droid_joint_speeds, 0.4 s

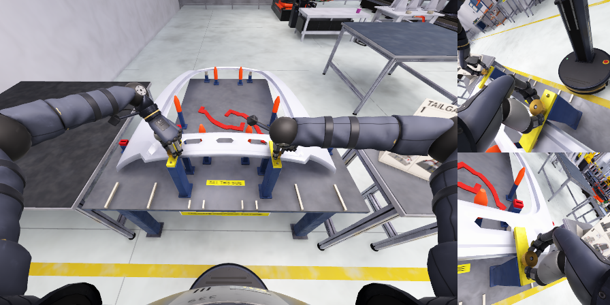R joints 89 40 -103 114 50 -91 114, 527 -186 291, 0 1 -100, 81 -59 -1, 25, tips 13 26 124, 23 67 125, 6 64 125, -10 43 56, -22 42 51. L joints 90 40 -105 70 133 -82 -103, 533 215 292, 0 0 -100, 57 82 0, 25, tips 16 -25 124, 23 -66 125, 6 -65 125, -10 -43 56, -22 -42 51. Torso joints 786. Base. Head 0 50. Camera 126 -1 773, 64 0 -77, 0 -100 0

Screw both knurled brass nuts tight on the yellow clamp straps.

[0.18, -0.61, -0.25, -0.92, 1.22, -0.52, 1.72, 0.90, 0.000, 0.000, 0.000, 0.000, 0.000, 0.000, 0.000, 0.000, 0.000, 0.000, 0.000, 0.000, 0.000, 0.000, 0.000, 0.01, -0.58, -0.12, -0.37, -0.55, -0.92, -1.75, 0.89, -0.003, -0.001, -0.002, 0.000, 0.000, 0.000, 0.000, 0.000, 0.000, 0.000, 0.000, 0.000, 0.000, 0.000, 0.000, 0.009, 0.000, 0.000, 0.000, 0.00, 0.00]
